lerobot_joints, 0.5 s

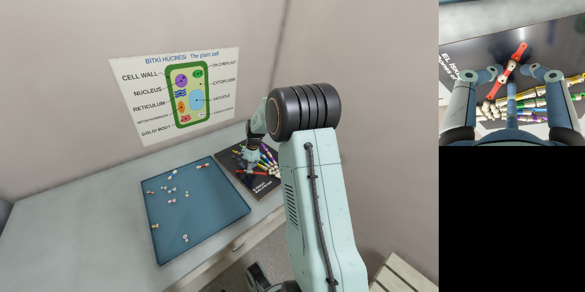R joints 29 27 97 9 45 3, 436 -248 45, 3 0 -100, 79 -62 2, 35, tips 0 -26 147, 22 13 146, -22 13 146. Torso joints 165. Base. Camera 53 165 646, 65 -41 -64, -53 -85 0
{"j1.pos": 29.0, "j2.pos": 26.8, "j3.pos": 97.4, "j4.pos": 8.7, "j5.pos": 44.9, "j6.pos": 3.4, "grip.pos": 25, "thumb_x.pos": 0.0, "thumb_y.pos": -26.0, "thumb_z.pos": 146.7, "index_x.pos": 22.1, "index_y.pos": 12.6, "index_z.pos": 146.2, "middle_x.pos": -21.9, "middle_y.pos": 12.6, "middle_z.pos": 146.4, "t1.pos": 165.3, "forward.pos": 0.0, "left.pos": 0.0, "turn_left.pos": 0.0}

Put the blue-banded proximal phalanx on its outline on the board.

{"j1.pos": 24.8, "j2.pos": 23.8, "j3.pos": 95.9, "j4.pos": 7.2, "j5.pos": 49.0, "j6.pos": 1.8, "grip.pos": 25, "thumb_x.pos": 0.0, "thumb_y.pos": -24.9, "thumb_z.pos": 146.1, "index_x.pos": 22.3, "index_y.pos": 12.7, "index_z.pos": 146.5, "middle_x.pos": -21.9, "middle_y.pos": 12.6, "middle_z.pos": 146.7, "t1.pos": 165.3, "forward.pos": 0.0, "left.pos": 0.0, "turn_left.pos": 0.0}
